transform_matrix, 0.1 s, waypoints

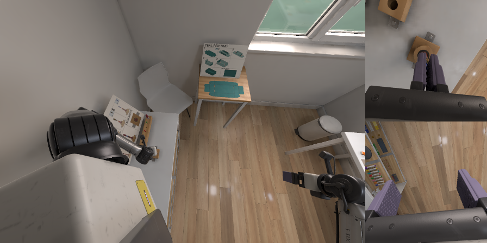R 606 -191 398, 9 15 -98, 78 -63 -2, 94. L 90 311 119, 12 34 -93, 94 -34 0, 6. Base. Head 60 65. Camera 190 52 955, 21 36 -91, 87 -50 0
right matrix: 0.623 0.777 0.093 0.606 0.763 -0.629 0.147 -0.191 0.173 -0.021 -0.985 0.398; gripper: 0.094
left matrix: 0.312 0.942 0.123 0.090 0.877 -0.336 0.345 0.311 0.366 0.000 -0.931 0.119; gripper: 0.006
base: 0.000 0.000 0.000
head: 1.046 1.136

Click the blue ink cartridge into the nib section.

right matrix: 0.623 0.777 0.093 0.606 0.763 -0.629 0.147 -0.191 0.173 -0.021 -0.985 0.397
left matrix: 0.309 0.943 0.123 0.090 0.875 -0.333 0.352 0.311 0.372 -0.001 -0.928 0.119; gripper: 0.025
head: 1.043 1.135
